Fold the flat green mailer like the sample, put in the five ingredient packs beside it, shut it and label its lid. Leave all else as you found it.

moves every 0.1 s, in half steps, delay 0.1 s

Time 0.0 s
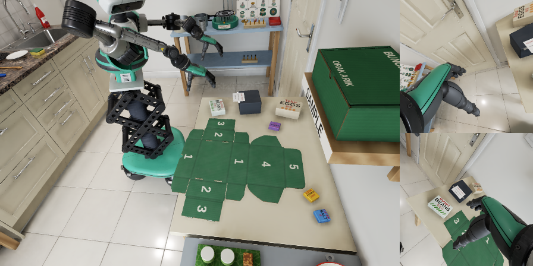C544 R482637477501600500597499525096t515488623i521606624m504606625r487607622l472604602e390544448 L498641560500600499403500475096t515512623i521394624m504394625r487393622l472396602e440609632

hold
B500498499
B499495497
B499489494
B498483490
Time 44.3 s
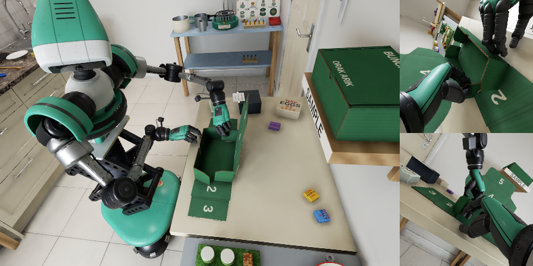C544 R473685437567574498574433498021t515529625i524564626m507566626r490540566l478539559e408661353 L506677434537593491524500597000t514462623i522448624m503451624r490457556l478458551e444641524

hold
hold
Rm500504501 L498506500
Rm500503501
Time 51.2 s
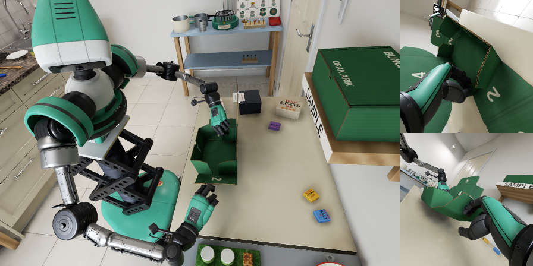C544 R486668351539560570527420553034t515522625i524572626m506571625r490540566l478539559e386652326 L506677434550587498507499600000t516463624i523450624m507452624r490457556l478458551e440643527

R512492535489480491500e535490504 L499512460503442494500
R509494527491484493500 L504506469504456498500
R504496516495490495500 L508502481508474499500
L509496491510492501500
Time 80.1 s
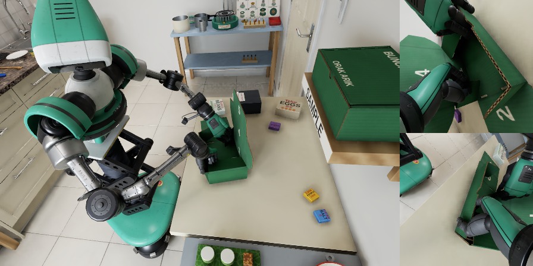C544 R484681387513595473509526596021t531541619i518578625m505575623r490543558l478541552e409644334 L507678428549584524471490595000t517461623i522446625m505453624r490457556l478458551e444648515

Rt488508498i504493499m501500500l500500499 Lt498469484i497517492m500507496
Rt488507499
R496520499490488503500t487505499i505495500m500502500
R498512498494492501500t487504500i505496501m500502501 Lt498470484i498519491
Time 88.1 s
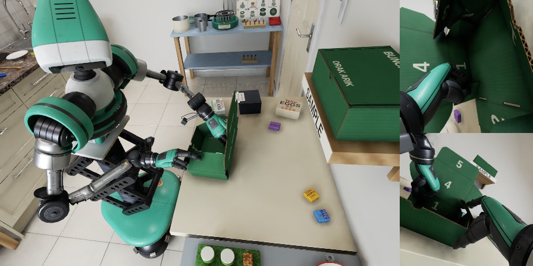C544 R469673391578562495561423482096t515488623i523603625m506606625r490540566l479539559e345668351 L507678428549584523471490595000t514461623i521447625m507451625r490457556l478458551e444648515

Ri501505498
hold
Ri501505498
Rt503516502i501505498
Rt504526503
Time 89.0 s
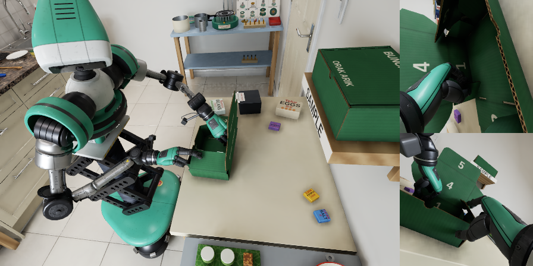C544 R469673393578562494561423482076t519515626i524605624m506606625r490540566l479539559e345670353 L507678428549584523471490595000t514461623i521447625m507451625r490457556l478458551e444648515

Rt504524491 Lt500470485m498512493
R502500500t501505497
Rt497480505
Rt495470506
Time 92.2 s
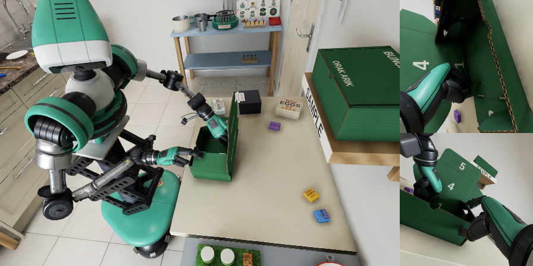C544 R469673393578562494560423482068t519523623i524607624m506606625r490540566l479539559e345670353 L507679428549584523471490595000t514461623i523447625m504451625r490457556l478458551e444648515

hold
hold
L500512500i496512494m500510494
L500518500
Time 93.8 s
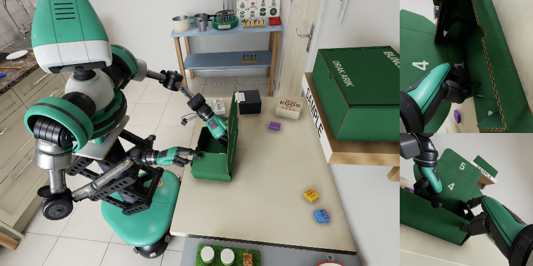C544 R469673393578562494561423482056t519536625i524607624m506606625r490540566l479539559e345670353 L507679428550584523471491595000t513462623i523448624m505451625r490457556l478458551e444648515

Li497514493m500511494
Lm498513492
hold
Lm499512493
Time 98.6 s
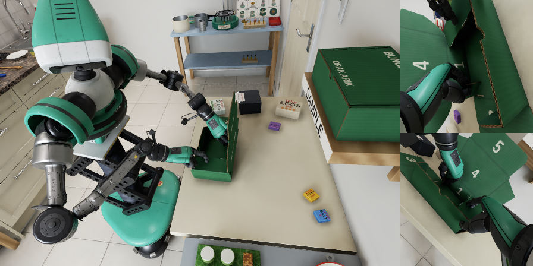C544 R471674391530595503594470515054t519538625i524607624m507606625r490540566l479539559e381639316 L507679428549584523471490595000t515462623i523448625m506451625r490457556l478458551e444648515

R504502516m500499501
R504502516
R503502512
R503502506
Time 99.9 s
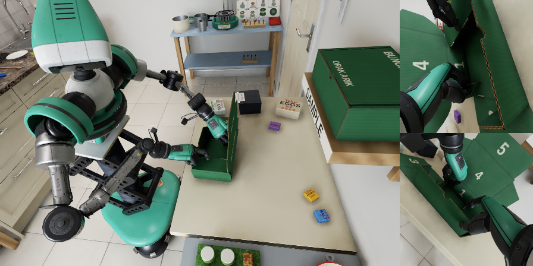C544 R471675394530595503594469515056t519535625i524606624m507607625r490540566l479539559e383642319 L507679428549584523471490595000t514462623i523448625m506451625r490457556l478458551e444648515

Rt497472498i500501499
R502502500t497464498i500501500m499499500
Rt498468499
Rt499478499m499498501
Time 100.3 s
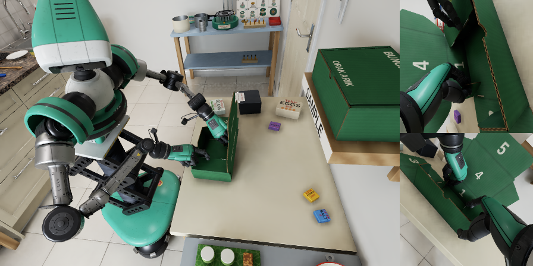C544 R471675394530595503594469515087t516504624i524605624m507607625r490540566l479539559e383642319 L507679428549584523471490595000t514462623i523448625m506451625r490457556l478458551e444648515

Rm499498501
Ri500499500
hold
Rm499498500
hold
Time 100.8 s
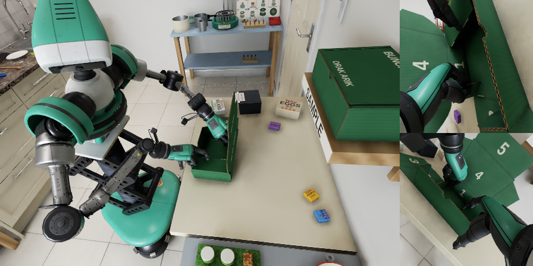C544 R471675394531595503594469515096t515488623i524605624m506607625r490540566l479539559e383642319 L507679428549584523471490595000t515462623i523448624m506451625r490457556l478458551e444648515

Rm499497500
Rm499497501
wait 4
Lt507470485m498515490
Rm499497501
hold
hold
R503504492500488496500m499496500
R506506485499472492500
R507504477496456499500m499497500
R511500472493448505500
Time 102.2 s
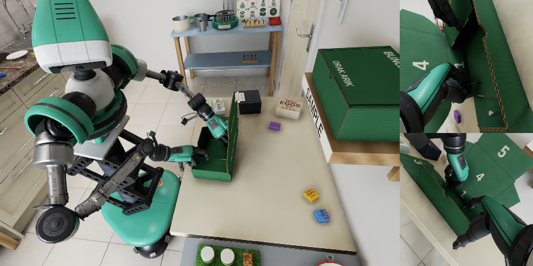C544 R472675393533594505591466525096t515488623i524605624m506605625r490540566l479539559e380639316 L507679428549584523471490595000t515462623i523448624m506451625r490457556l478458551e444648515

R514498470491446507500
R516496470491446507500
R519496471491448505500m500499501
R521498475492450501500
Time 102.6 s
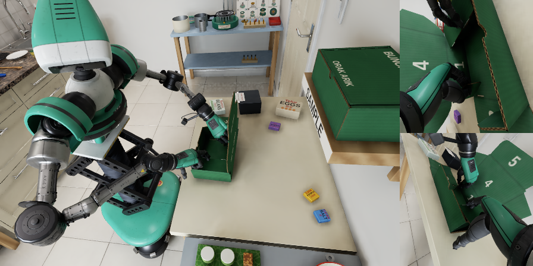C544 R474675387527596511575472560096t515488623i524605624m506605625r490540566l479539559e380626311 L507679428549584523471490595000t515462623i523448624m506451625r490457556l478458551e444648515

R522500479494452501500
R522500483496456500500
R515498490498472500500
hold
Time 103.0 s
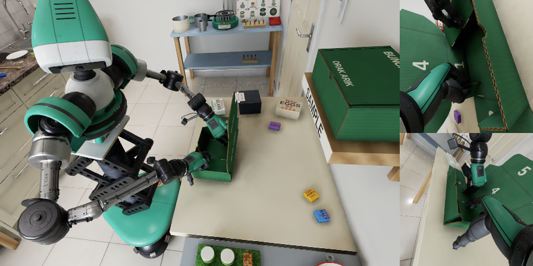C544 R478674383523596515550475583096t515488623i524606624m506606625r490540566l479539559e385624312 L507679428549584523471490595000t515462623i523448624m506451625r490457556l478458551e444648515

Rm500499500
hold
Rt500502501i500493502m500497500
R504502500500496500500t500508502i500487502m500492500
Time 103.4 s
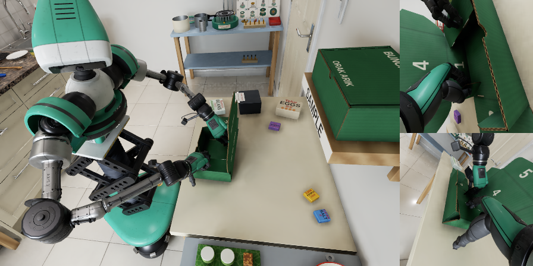C544 R478674382522596516546475585096t515488623i524605624m506605625r490540566l479539559e386625312 L507679428549584523471490595000t515462623i523448624m506451625r490457556l478458551e444648515

R508500501500492502500t500511501i500485501m500488500 L502510502
R508500501500490502500t500512500i500487500m500488500 L502508502
R508502499498490502500t500510500i500487500m500488500
R508502499498490502500t499511500i500487501m500488500 L504506501
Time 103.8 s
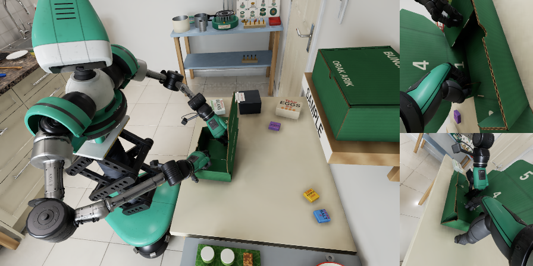C544 R479673383521596518540475588076t515503624i524592625m506595625r490540566l479539559e388626313 L507679428549584523471490595000t515462623i523448625m506451625r490457556l478458551e444648515

R508502499498490502500t500506500i500493501m500488500
R508504497496490502500t500504500i500494500m500489500 L504504501
R510504497496490502500t500503500m500495500
R510504499496492502500t500503500m500495500 L504502501
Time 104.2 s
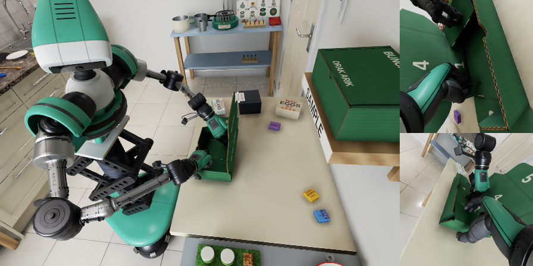C544 R481672384518596519533476591063t515509625i524587625m506588626r490540566l479539559e392627314 L507679428549584523471490595000t515462623i523448625m506451625r490457556l478458551e444648515

R510504499496492502500t500503500i499494500m500495500
R508504501496492500500m500495500
R508504503496492500500m500495500 L504502501
R508504503496492500500t500499500i499499500m500498500
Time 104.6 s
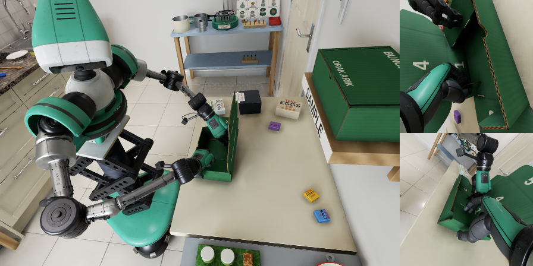C544 R482672384517597519528477593057t515512625i524584625m506585625r490540566l479539559e395628316 L507679428549584523471490595000t515462623i523448625m506451625r490457556l478458551e444648515

R508504503496494500500t500506499i499497500m500497499
R508504503496494500500t500513499i499493500m500494499r500500497l500500497
R509504505498494500500t501519497i499490499m499491498l501500497
R507504505500496498500t500496500i500498500m500499500r500500501l500500501
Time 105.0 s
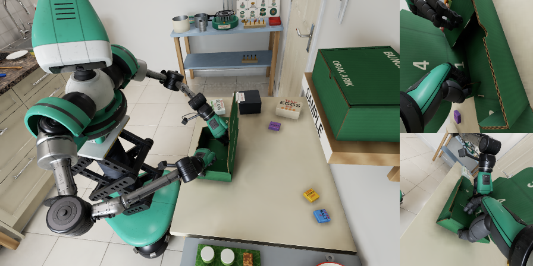C544 R484672385516597518523478595042t516521624i523579625m506578624r490540564l479539557e398629317 L507679428549584523471490595000t515462623i523448625m506451625r490457556l478458551e444648515

R505502505500496496500t499490500m500502501l500500502
R503500506t499486501i501504501
R503502506500498498500t500495501l500500501
R503502508t500500501
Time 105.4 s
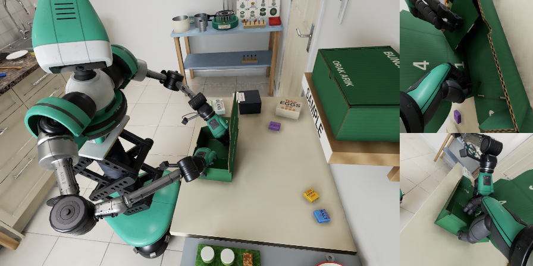C544 R484672386518597518521478595055t515511624i524581626m506580625r490540566l479539559e398629318 L507679428549584523471490595000t515462623i523448625m506451625r490457556l478458551e444648515

R503504508496500497500t500502500
R503504506494500497500e504490500
R503502506494500497500
hold
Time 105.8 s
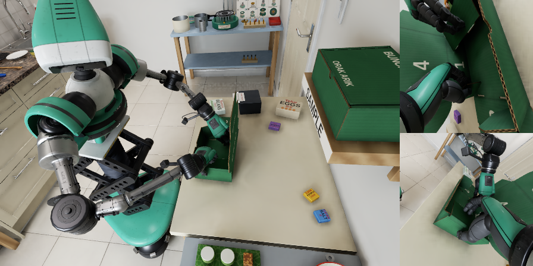C544 R485673388520597515520481596054t515513624i524582626m506580625r490540566l478539560e399628318 L507678428549584523471490595000t515462623i523448625m506451625r490457556l478458551e444648515

R500502502
Ri500499499
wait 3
Ri500499500
R498502500i499498500m500501500
hold
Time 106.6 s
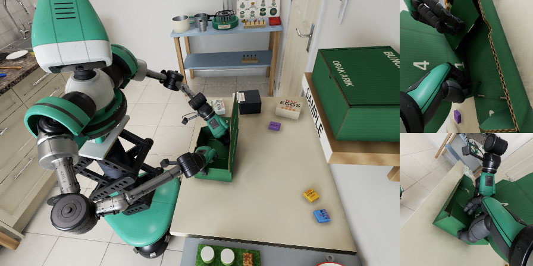C544 R485673388520597515520481596054t515512624i524582625m506580625r490540566l478539560e399628318 L507678428549584523471490595000t515462623i523448625m506451625r490457556l478458551e444648515

Ri500498501
hold
hold
R502502500490500501500 L500506500
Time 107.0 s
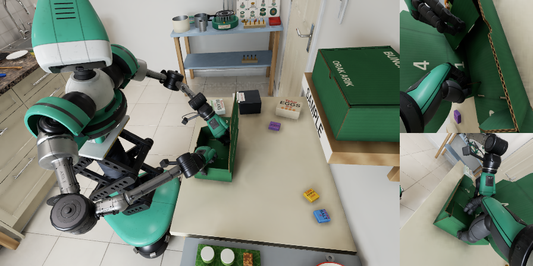C544 R485673388520597515520481596054t515512624i523581626m506581625r490540566l478539560e399628318 L507678428549584523471490595000t515462623i523448625m506451625r490457556l478458551e444648515

R504506501480500504500 L500508502
R504510503472500505500 L498510502
R504512503467500506500
R504512503457502509500 L500512500
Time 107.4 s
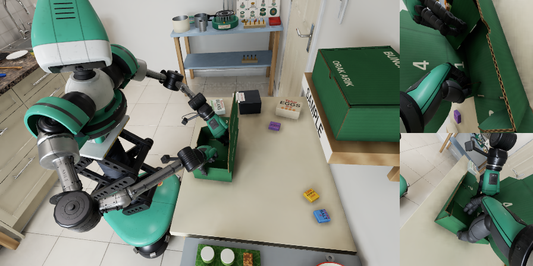C544 R485674388517598500520497598054t515512624i524581626m506581625r490540566l478539560e405626320 L507679428549584523471490595000t515462623i523448625m506451625r490457556l478458551e444648515

R504514501455502510500i500499499
R504508500468500506500
R502504498
hold
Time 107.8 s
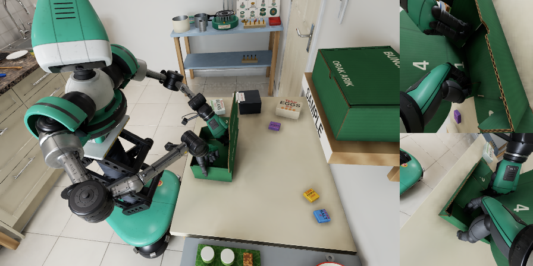C544 R485676387512596475520522595053t515512624i524580625m506581625r490540566l478539560e411623324 L507679428549584523471490595000t515462623i523448625m506451625r490457556l478458551e444648515

hold
hold
R502506500t500504500i500499500m500496500
R502510498498500500500t500505500m500491500
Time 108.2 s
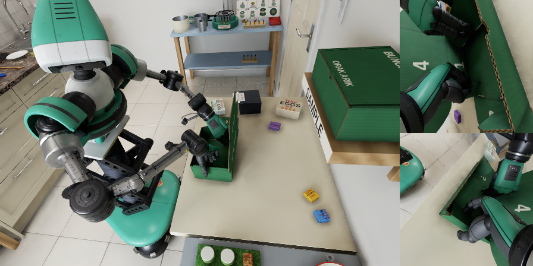C544 R485676387512596475520523595054t515512624i524581625m506581625r490540566l478539560e412623324 L507679427549584523471490595000t515462623i523448625m506451625r490457556l478458551e444648515

R500514498t500505500i500500501m500495500
R500514496498498500500t500504500m500502500
R500516496496494502500t500504500
R498518496494490503500t500504500
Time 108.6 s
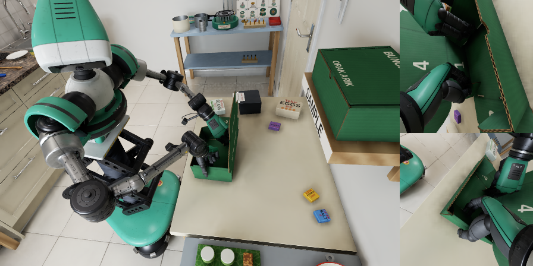C544 R485679387512596474519524595047t515518624i524581626m506579625r490540566l478539560e412624325 L507679428549584523471490595000t515462623i523448625m506451625r490457556l478458551e444648515

R498518496494486503500t499500500m500499500
R495520495495482505500t500505499i500496499m500495499r500500499l500500499
R493522495493480505500r500500498l501500498
R493524493491480505500i500496500e509496505
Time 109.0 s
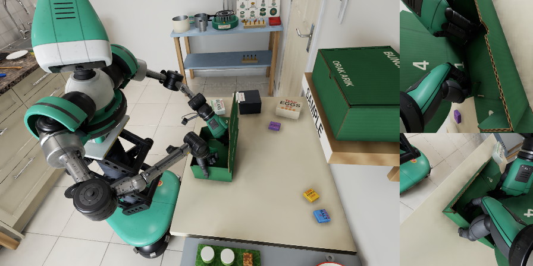C544 R485681387514595472508527596043t515522624i523581625m506579625r490540566l478539559e413625326 L507679428549584523471490595000t515462623i523448624m506451625r490457556l478458551e444648515

Rm500499500r500501498l500500498 L500512502
R495516493
R495516493496498502500i502494500
hold
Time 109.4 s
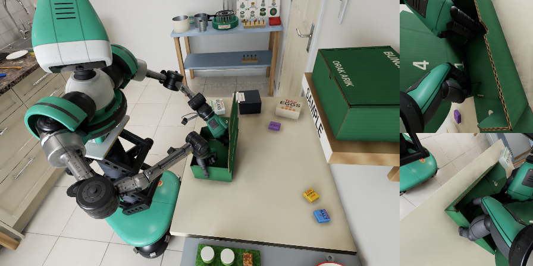C544 R484682387515595471502529596042t515523624i522583625m506577624r490541563l479539557e414624327 L507679428549584523471491595000t514462623i523448624m506451625r490457556l478458551e444648515

R497514490
R497512488i501493500
R496510486
R498510484
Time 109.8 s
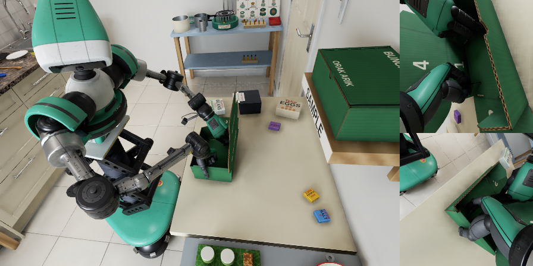C544 R484682387515595471501529596043t515523624i523584625m506578624r490541563l478539557e414624326 L507679428549584523471491595000t515462623i523448624m506451625r490457556l478458551e444648515

R498510484
R498508484500498502500t499502500
R498506484506498503500
R498504484508498503500
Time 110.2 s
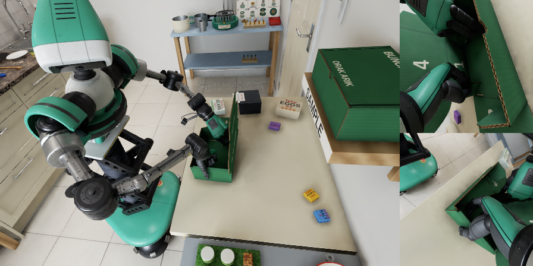C544 R484682386515595473501527596042t515524624i523584625m506578625r490541563l478539557e413624326 L506679427549584523472491595000t515461623i523448624m506451625r490457556l478458551e444648515

R498504486508498503500t501501500i501493500m500497500
R499502488508498503500 Li498512495m498517490
R499502488506498501500
R499502488506498501500
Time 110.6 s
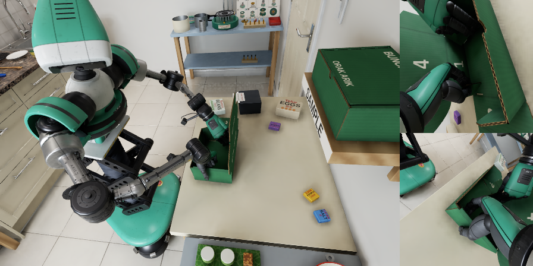C544 R484682384515597481500520598042t515525624i523584625m506579625r490541563l478539557e411625324 L506679427549584523472491595000t515462623i524448625m506450625r490457556l478458551e444648515

R499502490504498501500 Li497510495m498517489
R499502492502498502500
hold
hold
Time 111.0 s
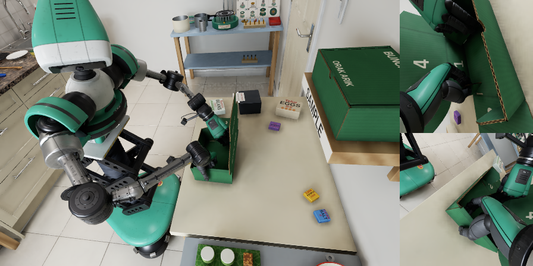C544 R484682384514598484499517599042t516525624i523584625m505579625r490541563l478539557e410625324 L506679427549584523472491595000t515461623i524448624m506450625r490457556l478458551e444648515

hold
R498502500502498502500
R499500508506498501500
R500500512508498501500
R500500514508498501500t500502499
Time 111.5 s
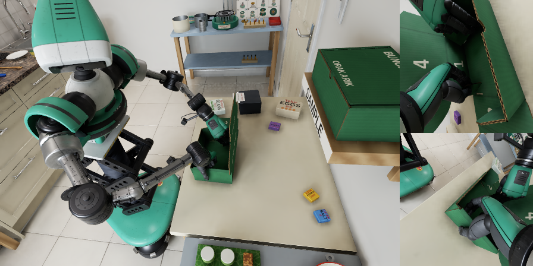C544 R484682385514598487498513599041t516523624i523581625m506576625r490541563l478539557e410626324 L506679427549584523472490595000t515461623i524448624m506450625r490457556l478458551e444648515

R499500510506498501500t500508499i500494500m500496500r500500499
Rt500512498l501501499
Rt500514497m500496499r500500498
R502500504t500514497i500495499m500496499
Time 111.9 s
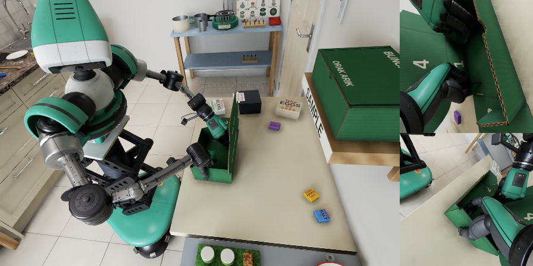C544 R483682386514599490498510599038t516523624i524578626m506573625r490541562l479540556e409627324 L507679427549584523472490595000t515461623i524448624m506450625r490457556l478458551e444648515

Rt500515497i500494499l500500499
R502500504502500500500t500515496i499494499m500496499
R502498502506500499500t500517496i499494500m500496499r499500499
R502496500508498501500t500517496l500500499
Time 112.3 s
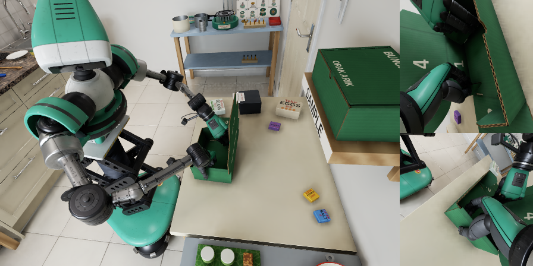C544 R483682386514599492498509600034t516525624i523576625m506572624r490541561l479540555e409627324 L507679427549584523471490595000t515461623i524448624m506450625r490457556l478458551e444648515

R502494498508498501500t500518495i500492499m500494498
R502494500508498501500t500519495i500491499m500493499r500501499
Rt500519494i500490498m500492498
Rt500520494i499490498r500501499
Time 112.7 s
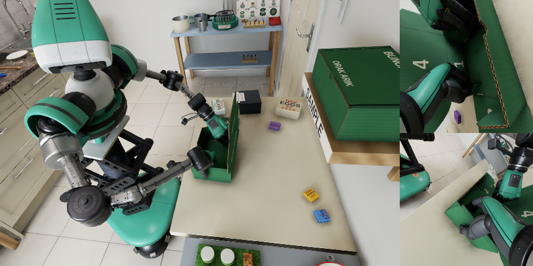C544 R483681386513599497497503600030t517527624i524575625m506570625r490542560l478540554e408628323 L507679427549584523471490595000t515462623i524448624m506450625r490457556l478458551e444648515

Rt500521493i499490498m500492497l500501499
Rt500522493r500500499
Rt500515496i500494499m500495498
R504496503494500499500t500503499i500499500m500499500l500499500
R504494503490502499500t500499500i500501500m500501500r500500501l500499501
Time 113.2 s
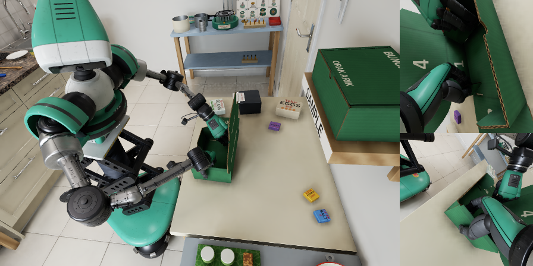C544 R483681386513599497497504600030t517527624i523574625m506570624r490542559l478541554e408627323 L507679427549584523471490595000t515461623i524448624m506450625r490457556l478458551e444648515

R502494504488502500500r500500501
R502496502488500500500
R502496502488500500500 Lt508470485i497510496
R502498502488502500500t499503499i500498500
